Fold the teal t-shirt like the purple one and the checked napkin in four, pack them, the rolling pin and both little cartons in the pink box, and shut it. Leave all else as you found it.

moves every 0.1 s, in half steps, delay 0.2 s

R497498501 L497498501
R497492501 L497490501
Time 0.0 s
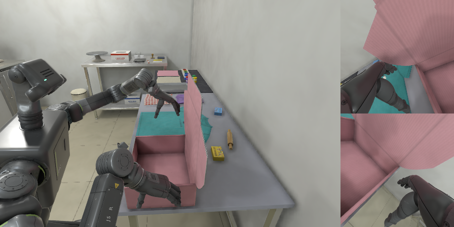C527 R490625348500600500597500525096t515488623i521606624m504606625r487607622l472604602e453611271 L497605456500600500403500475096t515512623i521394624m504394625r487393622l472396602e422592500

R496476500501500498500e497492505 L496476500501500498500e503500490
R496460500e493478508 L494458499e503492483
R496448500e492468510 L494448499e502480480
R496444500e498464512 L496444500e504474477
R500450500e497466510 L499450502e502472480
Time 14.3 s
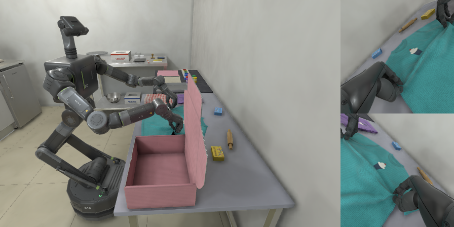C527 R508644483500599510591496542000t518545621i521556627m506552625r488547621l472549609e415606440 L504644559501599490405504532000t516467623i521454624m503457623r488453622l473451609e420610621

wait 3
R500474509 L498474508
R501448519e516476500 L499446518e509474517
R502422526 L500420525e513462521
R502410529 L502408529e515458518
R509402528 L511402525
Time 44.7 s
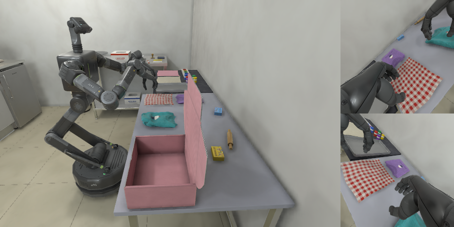C527 R462610577499599510587496549046t515516624i521577625m504577625r487578622l472580609e411603499 L456610634501599489403504525046t515483624i520423625m504423625r488422621l473420609e388603698

R512530536500504500500 L520530518500504500500
R520546555500506500500 L530546528500506500500
R526552565500508500500 L537554532500506500500
R526556569500508500500 L541558534500506500500
R526558569501508498500 L541558534501506498500
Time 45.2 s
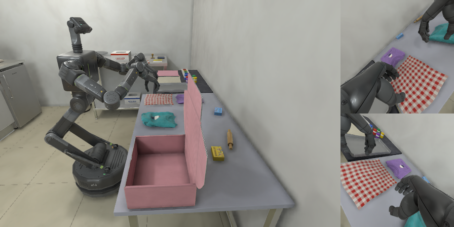C527 R466618585498599511589497546046t515516624i521577625m504577625r487578622l472580609e412606505 L461617638501599489404504529046t515483624i520423625m504423625r488422621l473420609e386605698

R525558566501508498500 L539556533501508498500
R524558564501506498500 L538558530501508498500
R520560555501506498500 L532560525501506498500
R515564543499506497500 L526562519500504500500
R510564524 L514564512
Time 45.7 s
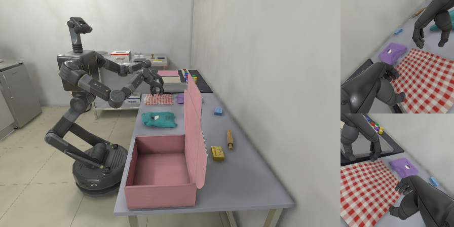C527 R473634604499599510592497540046t515516624i521577625m504577625r487578622l472580609e413610522 L472634647500599490406504535046t515483624i520423625m504423625r488422621l473420609e384608698

R502560508 L504560505
R498548499 L499548497501500498500
R497534496 L497532496
R499520497 L497520498
R499514497 L498512499
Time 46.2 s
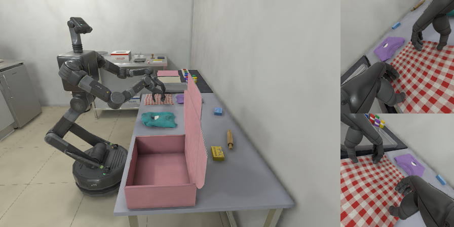C527 R475650609500600510592496538046t515516624i521577625m504577625r487578622l472580609e410616529 L475650649500599489407504537046t515483624i520423625m504423625r488422621l473420609e382613695

L498504499
L498502499
hold
hold
Rt500502501i500498501m500497500r500497500l500496500 Lt499498500i501502500m500503500r500502500l500503500
Rt500504500i500496500m500495500r500495500l500494500 Lt499495500i501504500m500505500r500505500l500506500
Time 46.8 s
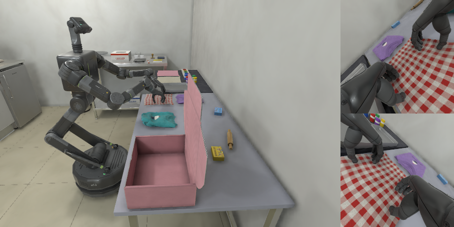C527 R475652608500599510592496538046t515517624i521577625m504577625r487578622l472580609e409617529 L475652650500599490407504536046t516484624i520423625m504423625r488422621l473420609e382614694

Rt500505500i500495500m500495500r500495500l500494500 Lm500505500
Rt500505500i500495500m500495500r500495500l500494500 Li500504500m500505500r500505500l500505500
Rt500504500i500496500m500495500r500495500l500494500 Lt500496500i500504500m500505500r500505500l500505500
Rt500504500i500495500m500495500r500495500l500495500 Lm500505500r500505500l500505500
Rt500505500i500495500m500495500r500495500l500495500 Lt500496500i500504500m500505500r500505500l500505500
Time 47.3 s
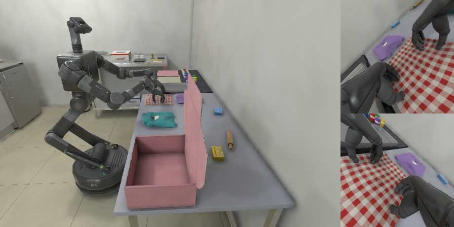C527 R475652609500599510592496538036t515520624i521572625m504571625r487572622l472572609e409617529 L475652650500599490407504536036t515480624i521428625m504429625r488428621l473427609e382614694

Ri500495500m500495500r500495500l500495500 Lt500496500m500505500r500504500l500505500
Rt500505500i500495500m500495500r500495500l500495500 Lt500496500i500504500m500505500r500504500l500505500
Rt500505500i500495500m500495500r500495500l501495500 Lt500496500i500503500m500505500r500504500l500505500
Rt500505500i500495500m500495500r500495500l501495500 Lt500496500i500504500m500505500r500504500l500505500
Rt499505500i500495500m500495500r500495500l500495500 Lt500496500i500504500m500505500r500504500l500505500
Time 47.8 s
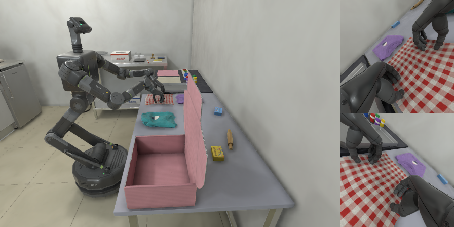C527 R475652609500599510592496538023t516526624i521564625m504563625r487564622l472564609e409617529 L475652650500599490407504536025t515475624i521434625m504437625r488435621l473435609e382614694

Rt499505500i500495500m500495500r500495500l500496500 Lt500495500m500505500r500505500l500505500
Rt499505500i500495500m500495500r500495500l500496500 Lt499495500i500504500m500505500r500505500l500505500
Rt500505500i500495500m500495500r500495500l500496500 Lt499495500i500504500m500505500r500505500l500505500
Rt500506500i500494500m500495500r500495500l500496500 Lt500495500i500504500m500505500r500505500l500505500
Rt500506500i500494500m500495500r500495500l500495500 Lt500495500i500504500m500505500r500505500l500505500
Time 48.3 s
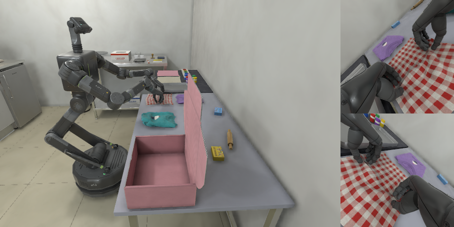C527 R475652609500599510592496538008t515533625i521556626m504555625r487556622l472556609e409617529 L475652650500599490407504536012t515469624i521439625m504445625r488443621l472443609e382614694

Rt500506500i500494499m500495500r500494500l500495500 Lt500495500i500504500m500505500r500505500l500505500
Rt500507500i499494499m500495500r500495500 Lt500495500i500504500m500504500r500505500
R497504496i499496499m500499499 Lt500495500i500504500r500505500
Rt501520493i498488496m500494497 Lt500494500i500504500m499500500
Rt504536483i498481491m501489494 Lt500493500i500505500
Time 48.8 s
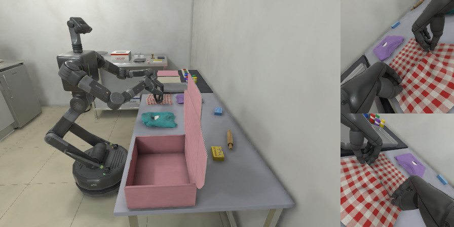C527 R476652609501599510592495538000t515536626i521551626m504551627r487548622l472550609e409617529 L475652649500599489407504537000t515463625i521446625m504451625r488450622l472450609e382614694

Rt506545473i497474486m501485492 Lt500492500i500505500
Lt500496499
Ri497474487 Lt501481492i498511495m501506497
Lt503464483i497521491m502512495
Lt505454474i496527487m502514493
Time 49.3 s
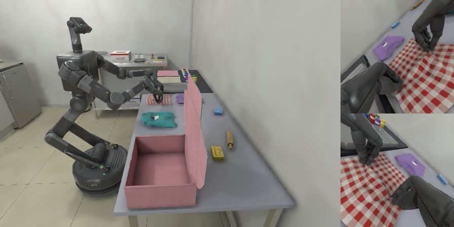C527 R475652609501599510592495538000t515538626i521551626m504551626r487547622l472549609e409617529 L475652650500599489407504537000t516460626i522447626m503450626r488453622l472451609e382614694

hold
R498500495 L498498499
R498476495e510486494 L497474501
R497452496 L498450499
R497456496 L498454499
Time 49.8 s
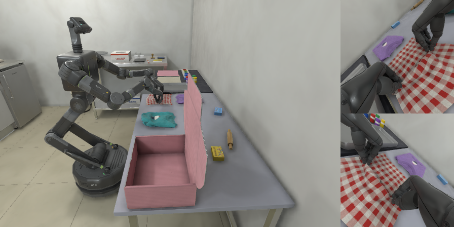C527 R475652609500599510592496538000t516538626i522551626m504551626r487547622l472549609e409617529 L475652649500599489407504537000t515456625i522448626m503452625r488453622l472451609e382614694

R497482496
L498494499
hold
hold
hold
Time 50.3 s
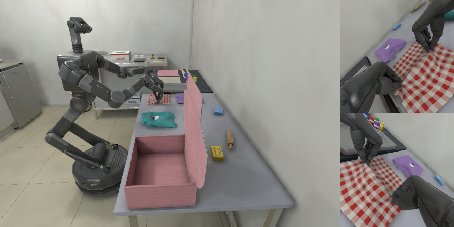C527 R475645608500599510592496538000t516538626i522551626m504551626r487547622l472549609e411614528 L475645650500599489407504537000t515456625i522448626m503453625r488453622l472451609e383612695

R501476498501500489500 L501476498501500487500
R505454498502500476500 L506454497501500473500
R517442494501498466500 L517442491502500464500
R531442485501498462500 L528442483501498462500
R545450477502498464500 L540450477501496466500
R550460473501498469500t505545474 L546460471501496469500
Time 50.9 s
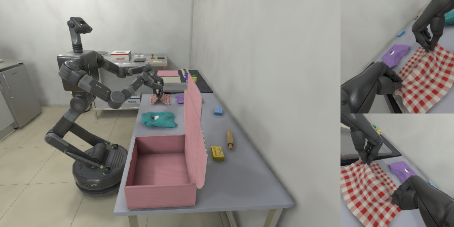C527 R478637608515598511590482538000t516538626i522551626m504551626r487547622l472549609e411614526 L478637649516598490409519537000t515456625i522448626m503453625r488453622l472451609e380612697

R547468469501496469500t506541476 L543468469500498468500
R535476469502496467500 L530476471501498466500
R501494478501498469500 L496494479501498469500
R463512488500500475500e467538473 L461512487500498475500
R441522495501500482500e461542476 L442522493501498482500
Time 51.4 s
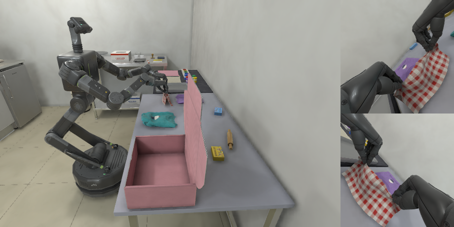C527 R491627601544589512579455540000t515542624i522550626m504548625r487547622l472549609e411613519 L490627642546588491418546534000t515456625i522448626m503453625r488453622l472451609e382617692

R437526497502500485500e458542481 L438524495502500485500
R440528496501500489500 L441526495501500489500
R443530496500500491500 L441532495499500493500
R443532496500500496500 L441532495500500496500
R440536496 L440534496
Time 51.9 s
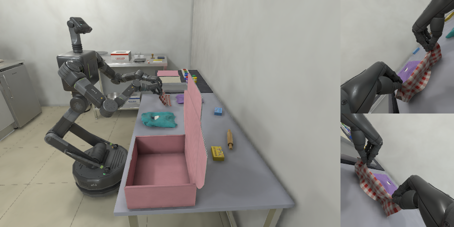C527 R479633600559580513570441540000t515542624i522550626m504548625r487547622l472549609e400624513 L477632641560579492427559534000t515456625i522447626m503453625r488453622l472451609e365627692

R440536496 L441534495
R441536495 L443536496
R443532496e466520488 L445532497
R447530496501500503500 L447530496501500503500
R452528496500500504500 L452528496500500504500
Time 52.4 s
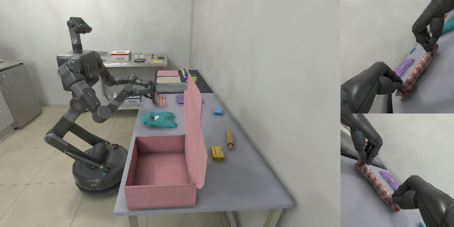C527 R463642599560579513569440540000t515542624i522550626m504548625r487547622l472549609e389633510 L461642640562578492428560534000t515456625i522447626m503453625r488453622l472451609e348632692

R458526497500500504500 L459526495500500504500
R469520499 L470520497
R480516498499500502500 L479514497501500503500
R490508497499500502500
hold
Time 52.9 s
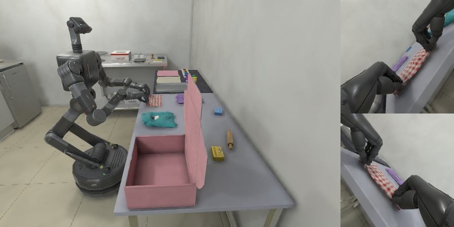C527 R451649599558580513571442540000t515542624i522550626m504548625r487547622l472549609e381637507 L449649639560580492426559534000t515456625i522447626m503453625r488453622l472451609e336633691

hold
L501500498
hold
hold
R503498499
L503500499
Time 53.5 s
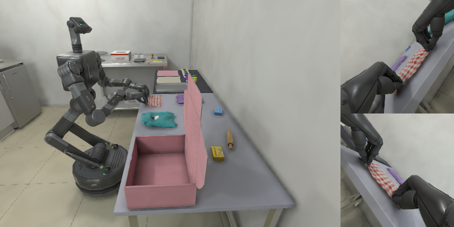C527 R450651598558581513571442541000t515542624i522550626m504548625r487547622l472549609e380637507 L448650639559580492426558534000t515456625i522447626m503453625r488453622l472451609e335633691

hold
hold
hold
R501498498t505536480i497479490m501491495r500503500l499502501 L499496497499500502500t505463480i496522490m502508495r499497500l499498501
R501494498501500503500t502513493i499500499m500506499r499511501l498511502 L499494497t502487493i498505497m501493499r499492500l498489502
R501492498t501483500i500519500m500519501r499523502l499523501 L498492499t500517500i499484500m500479501r499475502l499478501
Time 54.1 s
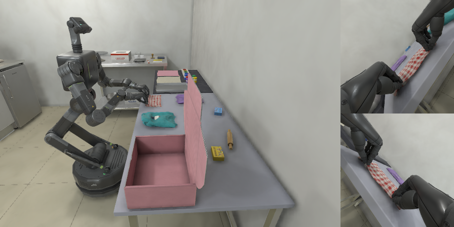C527 R450650599558581513571442540000t515542624i522550626m504548625r487547622l472550609e380637507 L448651639559580492426558534000t515456625i522447626m503453625r488453622l472451609e335633691

R501492498t501473500i499524500m500522500r500522500l501523500 L500492500499500502500t499529500i499480499m499477500r500473501l501477500
R499492497t501469501i499521499m500517500 L498492499t499534500i498480498m500481499r501482499
R497490496500500504500t500485500i499513499m500513499r501509498l502509499 L498488499500500504500t500517500i499487499m500488499r501491498l502492499
R496484495499500522500t500493500i500505499m500507500r501507499l501505499 L496482503499500522500t500507500i500495500l501494499
R495476493499500543500i500501500e547474506 L495476504499500543500r500498500
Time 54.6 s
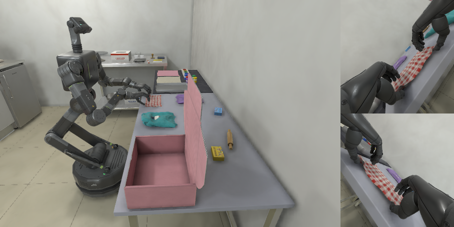C527 R450648598557581513572443540039t515519624i521575626m504572625r487572622l472575610e381637507 L448648639558581492425557534040t515481624i521425625m504427625r487425622l472425610e336632692

R496474491498500556500t500499500r500502500e559466510 L494476506498500556500t500499500l500498499
R495482488497500563500t500501500e557464516 L493482508497500563500
R495496488497500563500 L496496511497500563500
R497510489497500555500 L497510510498502556500
R498528492498500536500 L497526505497502537500
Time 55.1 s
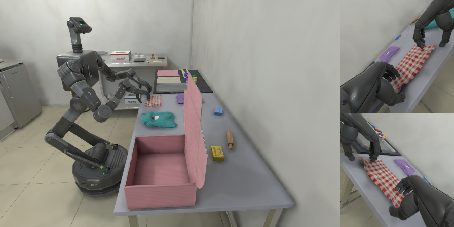C527 R447645596517598512589480541046t515516624i521577625m504577625r488578621l472579609e392630509 L445645641518598490408520533046t515484624i521422626m504423625r487422622l473421609e353622702

R498536495500498516500 L497536501498500515500
hold
R497494496499500497500 L498492495501500498500
R499456493500500491500 L507454488499502493500
R504428481501500489500 L515432481501506489500
